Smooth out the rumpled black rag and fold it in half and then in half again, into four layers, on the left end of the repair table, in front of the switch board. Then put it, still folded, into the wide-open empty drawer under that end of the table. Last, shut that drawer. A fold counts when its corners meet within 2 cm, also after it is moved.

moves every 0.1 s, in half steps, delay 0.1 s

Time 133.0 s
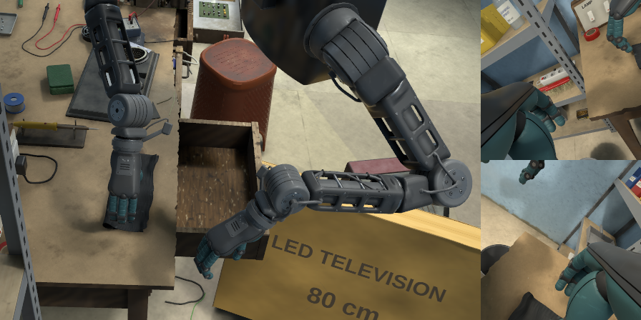C545 R474773475500600500498500400038t515520624i521573625m504574625r487575622e447681574 L525763437500600500591500542055t515488624i521418626m504418625r487418621e634724469

Rt500499501i500502501m500500501
hold
R500504502m500501500
R504522504t500498500
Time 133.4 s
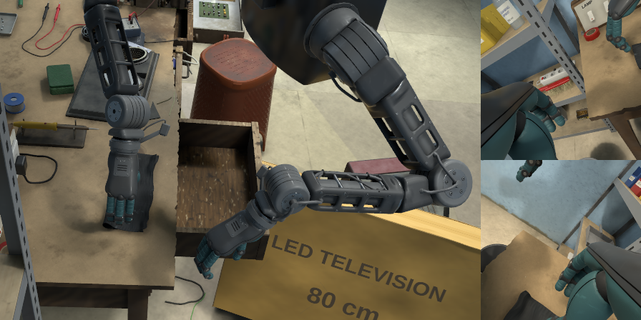C545 R474774474500600500498500400038t515521624i521574626m504574626r487575622e447681574 L525763437500600500591500542055t515488624i521418626m504418625r487418621e634724469

R511542507
R513550507e508548501
R508544505e507552510
R502536504e507542510
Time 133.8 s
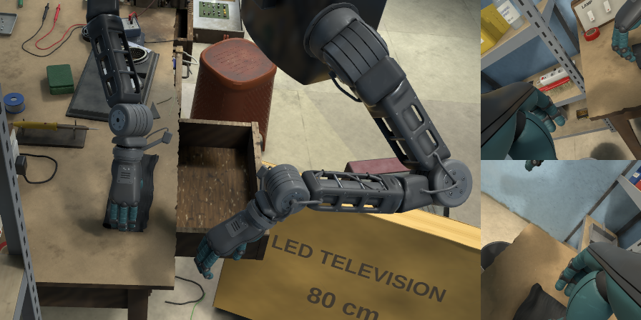C545 R476781476500600500498500400040t515519624i521574626m504574625r487575622e448687574 L525762437500600500591500542055t515488624i521418626m504418625r487418621e634724469

R500526502e506528504
R500514500
hold
hold
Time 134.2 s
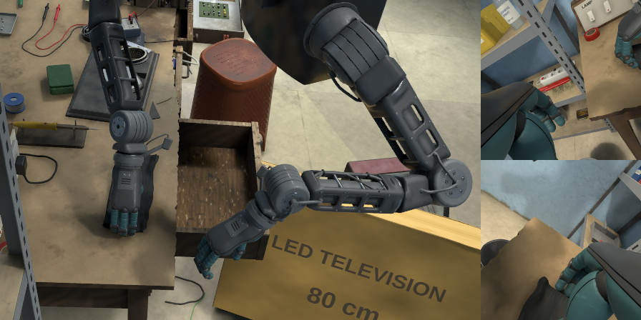C545 R476785476500600500498500400041t515518624i521574626m504575625r487575622e449693575 L525762437500600500591500542055t515488624i521418626m504418625r487418621e634724469

hold
R500506504t500505500i500494500m500495500r500495500
R498506506
R499506508i500494500m500495500r500495500
R499506508t500505500i500494500m500495500r500495500
R501506508i500494500m500495500r500495500
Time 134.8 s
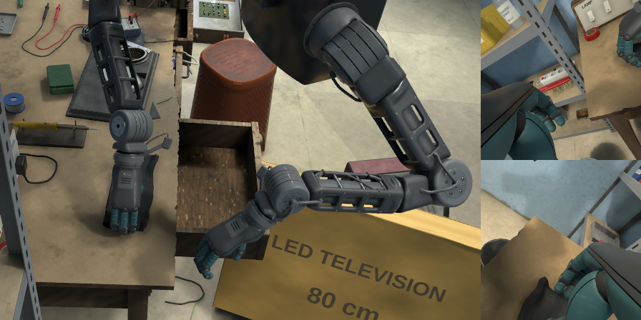C545 R476785476500600500498500400033t515521624i521569626m504570625r487570622e449693576 L525763437500600500591500542055t515488624i521418626m504418625r487418621e634724469

R501506508t500499500i500493499m500495500r500495500
R501506510i500493499m500495500r500495500
R501506510i500494500m500495500r500495500
R501506510m500495500r500495500
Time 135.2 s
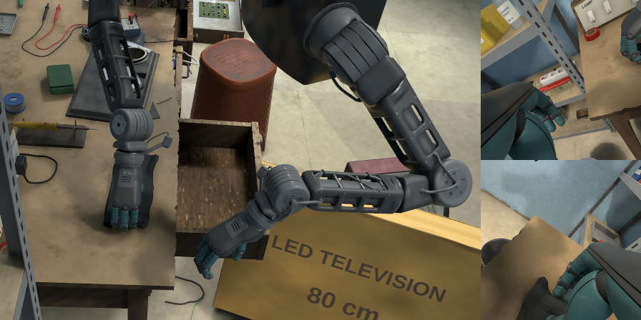C545 R476785477500600500498500400023t515524624i521562625m504564625r487564622e448693577 L525763437500600500591500542055t515488624i521418626m504418625r487418621e634724469

R499506510i500495500m500495500r500494500
R499504512i500494500m500495500r500494500
R499504512i500494500m500495500r500494500
R501506510i500494500m500495500r500494500
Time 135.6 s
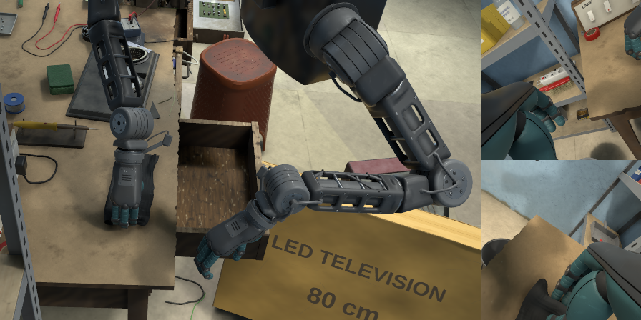C545 R476785479500600500498500400018t515524624i521556626m504558625r487557622e448693578 L525762437500600500591500542055t515488624i521418626m504418625r487418621e634724469

R501506510i500493499m500495500r500494500
Rm500495500r500494500
R501502508i500495499m500495500r500495499
R501486510498500500500m500495500
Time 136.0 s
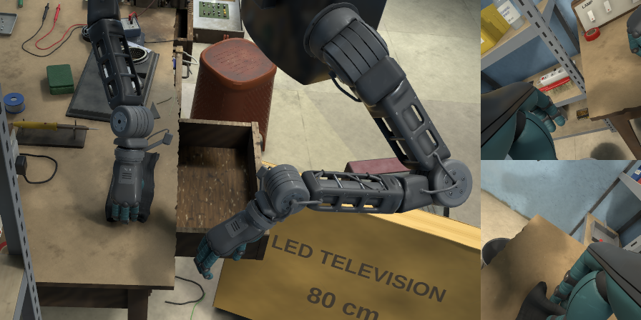C545 R476785480500600500498500400011t515524624i521548625m504552626r487550622e447693579 L525762437500600500591500542055t515488624i521418626m504418625r487418621e634724469

R501468514496500500500t500508500i500497499m500499499
R499452514494500500500t501516498i499495498m500498498
R499454512494500500500t501522495i499491496m500497497
R501470508t501518495m500495498
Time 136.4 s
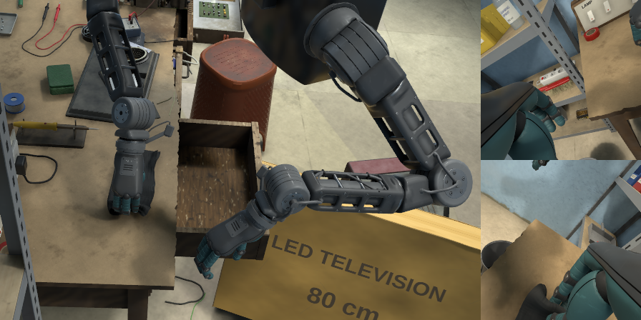C545 R476780482500600497498497400003t515528624i521545624m504548625r487547621e445691583 L525763437500600500591500542055t515488624i521418626m504418625r487418621e634724469

hold
Rm501495498
Rt502518495m501494498
R500496502
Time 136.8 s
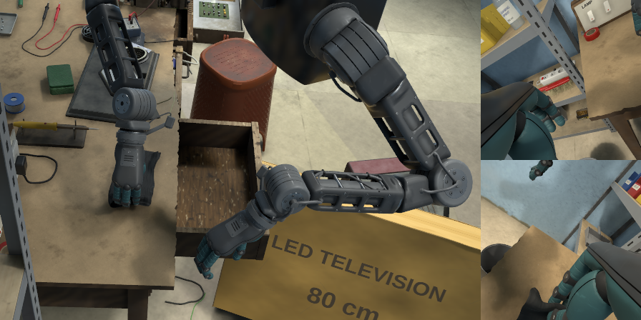C545 R476776483500600496498496400001t515530624i522546624m504547625r487547621e444689585 L525763437500600500591500542055t515488624i521418626m504418625r487418621e634724469

R501482516494502500500
R503464536486502501500
R502452558480504501500
R503450570476504502500
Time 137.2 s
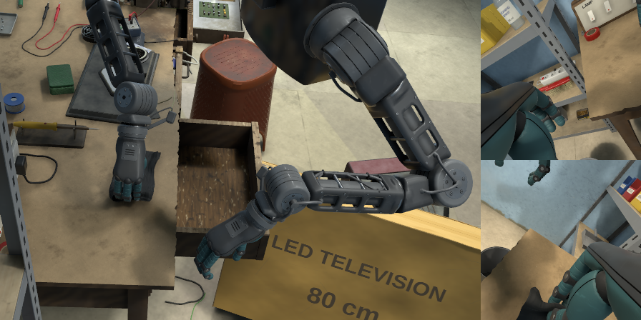C545 R476772486499600491497491400001t515530624i522546624m504547625r487547621e443690591 L525762436500600500591500542055t515488624i521418626m504418625r487418621e634724469

R505464564476504502500t501518495
R504480552480502499500
R505490540484500499500e527562588
R505492538484500499500e551596598
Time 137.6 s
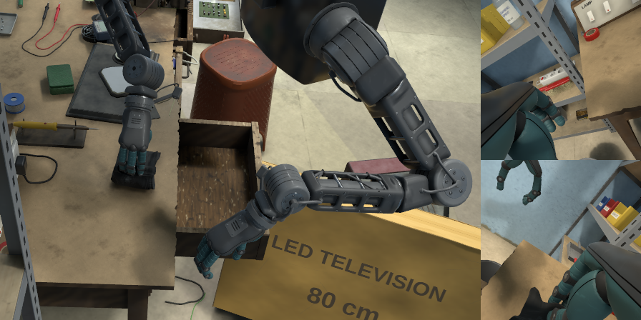C545 R477764498498597476495476403001t515530624i522547624m504547626r487547621e443695612 L525763437500600500591500542055t515488624i521418626m504418625r487418621e634724469

R507498540484502501500e574612603
R505502540484502501500e587604596
R501508538484502501500e590588583
R499512538486504501500e588568574
